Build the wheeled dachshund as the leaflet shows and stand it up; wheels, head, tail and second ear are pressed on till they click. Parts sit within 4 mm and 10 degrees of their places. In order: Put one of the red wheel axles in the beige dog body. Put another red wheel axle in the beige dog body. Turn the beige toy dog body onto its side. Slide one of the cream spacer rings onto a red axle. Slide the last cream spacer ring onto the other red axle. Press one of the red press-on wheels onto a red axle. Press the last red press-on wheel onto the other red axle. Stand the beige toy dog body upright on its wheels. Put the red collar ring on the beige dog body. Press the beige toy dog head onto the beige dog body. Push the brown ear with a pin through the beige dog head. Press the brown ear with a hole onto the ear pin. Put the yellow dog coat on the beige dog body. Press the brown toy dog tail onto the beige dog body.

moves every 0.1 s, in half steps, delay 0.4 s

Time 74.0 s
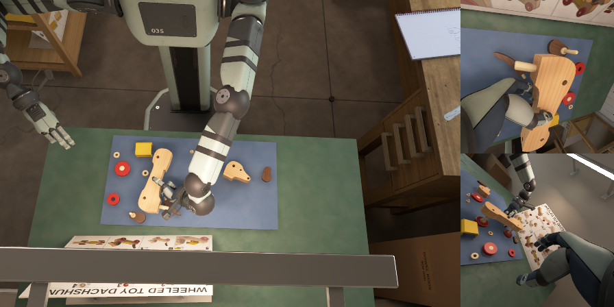C571 R396714330522594473560465428062t513502604i520577605m505576605r491534555e343687421 L457745307420512559494401512027t513482604i519441605m505442605r492464547e511682345

hold
L502498504
hold
hold
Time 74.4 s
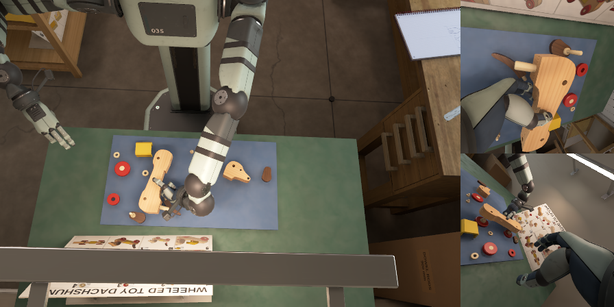C571 R396714330522594473560465428062t513502604i520577605m505576605r491534555e343687421 L457748307420512559494401512027t513482604i519441605m505442605r492464547e510684345

hold
Ri499501500m500499500
Rt500496500i498505500m499486495
Rt500492500i495509500m499470482
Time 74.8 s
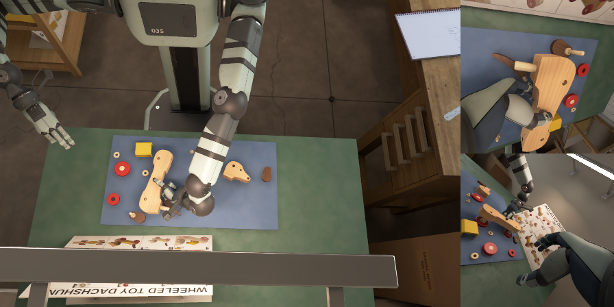C571 R396714330522594473560465428062t513502604i520577605m505576605r491534555e343687421 L457748307420512559494401512027t513482604i519441605m505442605r492464547e510684345

Rt500489499i494510499m500464464
Rt500491499i495507499m501475463
Rm501489475
hold
Rm500499497
hold
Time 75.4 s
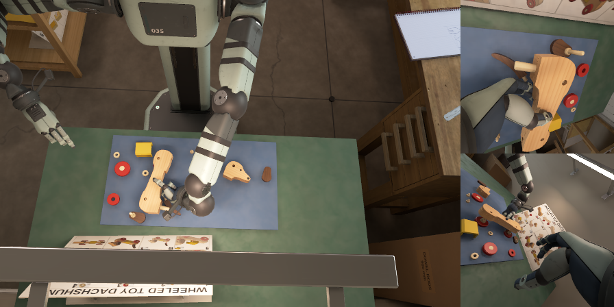C571 R396714330522594473560465428060t512494604i516586605m504547588r491534555e343687421 L457748307420512559494401512027t513482604i519441605m505442605r492464547e510684345

hold
R510512504502494504500t500507502i500497501 L502500504t500490498i500505499m500505498
R520530504504486506500t500510499i499494500 L502502504t500498500i500501500m500501500
R532546502506478510500t500513494i500491496 L502502504t500501500i500499500m500499500
R538556502506472512500t500512489i500490491 L502500504498498498500
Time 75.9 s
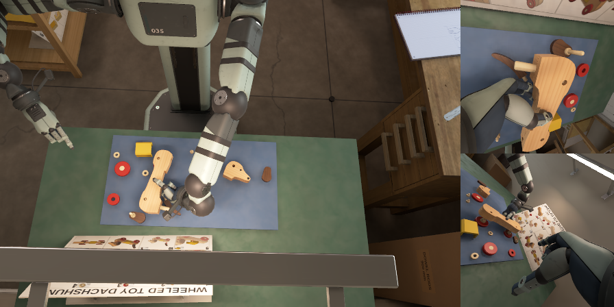C571 R396714330522594473560465428060t513489603i513587604m505536563r491534555e343687421 L457748307420512559494401512027t513482604i519441605m505442605r492464547e510684345

R540562504508468516500t500511487i500490487 L496504506492490480500t500501500i500499500
R538564506508464518500t500510492i500491490 L490508508484484462500t500501500m500500499
R538564506508462518500t501510495i501491494 L488508514482482452500t500504500i500497500m500497500
R540564506508462516500t501507499i501494499 L492504516482484452500t500507500i500492500m500491500r500501503
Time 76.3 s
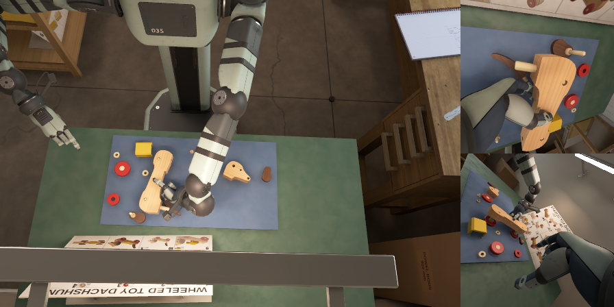C571 R399720330520595478568470433046t513499603i513580605m505536563r491534555e342682418 L457749307420512559494401512030t513483605i520440605m506441605r492464547e509685345

R542564504508462516500t500503499i500496499m500500499 L508502508486488464500t500509500i500488500m500488500r500502505
R542564502508462516500t500499500i500499500 L524500502490492478500i500489499r500502506
R542560502508466514500t500502500i500496500 L544498496i500493499m500495500r500501505
R540556504506472512500 L558496494498500496500i500501500
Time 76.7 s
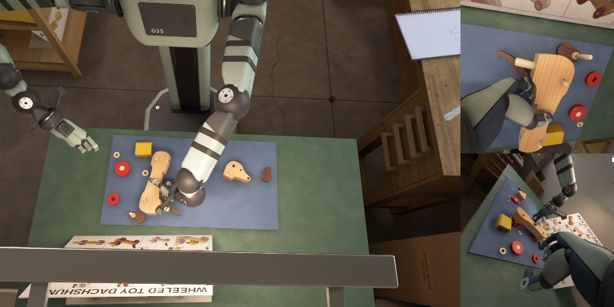C571 R407734331513598488585483451027t513512591i513568592m505536563r491534555e344660400 L455751308421535550471406519034t513484605i520437605m506438605r492464547e511680344

R532544504504478508500m500500501 L566490497494508498500m499497500r500500502
R520530504502486506500t500502499i500497499m500501500 L568480509486516498500i500504501
R510514504t500500499i500500499m500500501 L568470519476526496500m499500500r500500501
R504502504500498500500t500501500i500501500 L570464527468534494500m500501500
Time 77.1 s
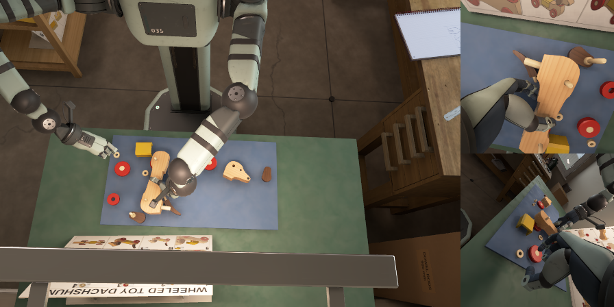C571 R415747332504600497597495474022t513515591i513563592m505536562r491534555e355653378 L459752307426552542454415524052t513492605i520425605m506430605r492466553e516677343

L568462529464538492500
L568464527462540492500m501501500
L564466525462540492500
Rt500499500 L562468526462540492500m500501500
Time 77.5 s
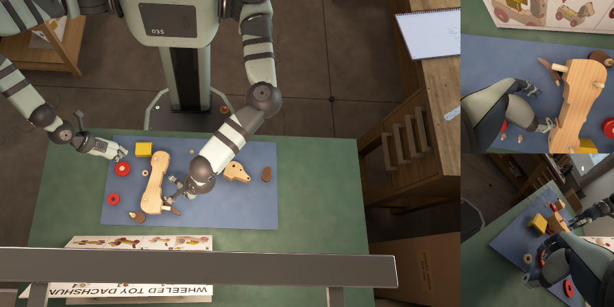C571 R420755332500600500599500486017t513518590i514560591m505537562r491534555e362655369 L473749308431558544455419537053t513493605i520428606m505427605r492466555e532673344

L560468526462540494500
L558468526462540494500
L556468526462540494500
L556470526462540494500
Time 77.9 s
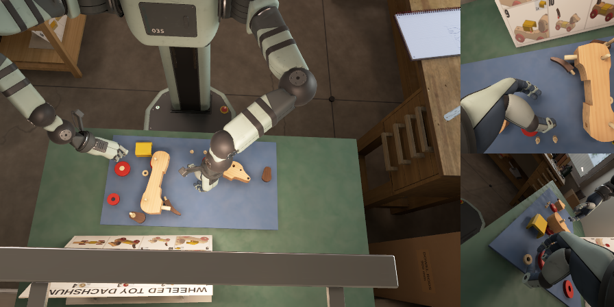C571 R420755332500600500599500486017t513519591i514561592m505536563r491534555e362655369 L487741313447573543466436568052t513493605i520429606m505428605r492466555e551665349

L558470526462540494500
L558470524462538494500
L558470524460540494500
L560470526460540494500
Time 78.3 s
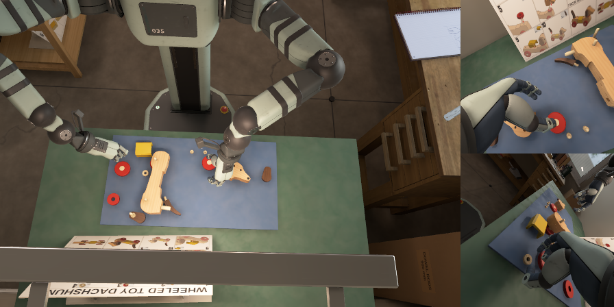C571 R420755332500600500599500486018t513518591i514561592m505536563r491534555e362655369 L499735317462586533487459590052t513493605i520429606m505429605r492466555e567660359

L560468528460540496500
L562468528460540496500
L566468527460538496500
L568468527460538494500
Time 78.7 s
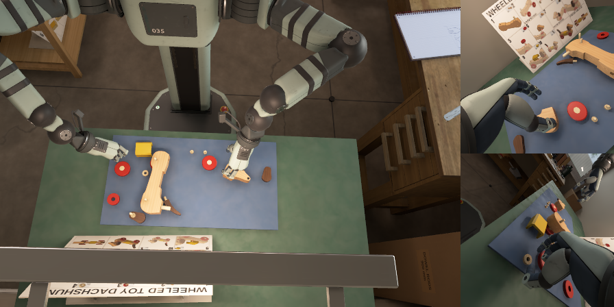C571 R420755332500600500599500486018t513518591i514561592m505536563r491534555e362655369 L512729321474595516513487598052t513493605i520429606m505429605r492466555e582661375

L564468527462536496500
L560470524468530496500
L546478518478522498500
L528486512486514498500
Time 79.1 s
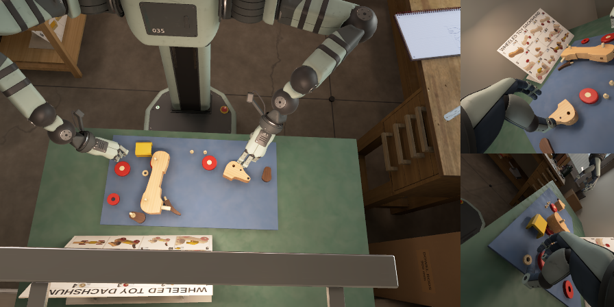C571 R420755332500600500599500486018t513518591i514561592m505536563r491534555e362655369 L526723326479598495540513591052t513493605i520429606m505429605r492466555e593667400

L512492506
hold
hold
hold
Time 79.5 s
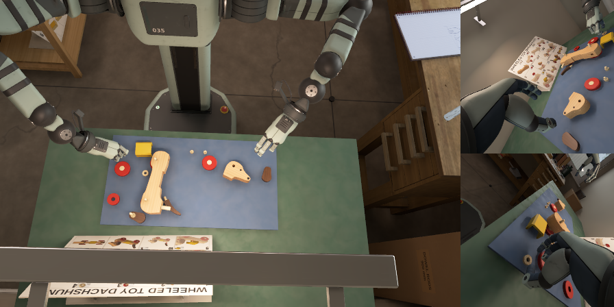C571 R420754332500600500599500486018t513518591i514561592m505536563r491534555e362655369 L538717330478595478558531575052t513493605i520429606m505429605r492466555e595674419

L500500504
hold
R496500502
hold
hold
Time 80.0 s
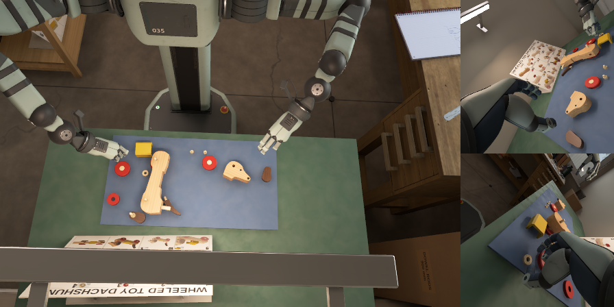C571 R420755332500600500599500486018t513518591i514561592m505536563r491534555e362655369 L540716330478595476560532573052t513493605i520429606m505429605r492466555e595674421

hold
R502508502
R504516504
R504520504
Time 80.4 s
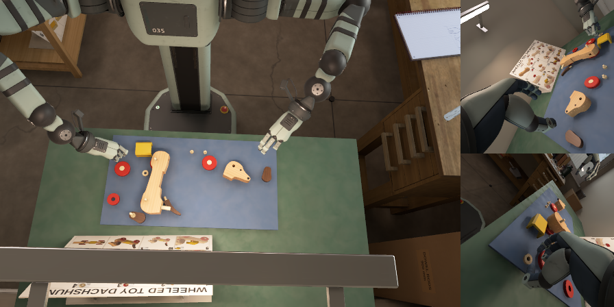C571 R420755332500600500599500486018t513518591i514561592m505536563r491534555e362655369 L540716330478595476560532573052t513493605i520429606m505429605r492466555e595674421

R502516502
R500510500500500500500
L498498502
hold
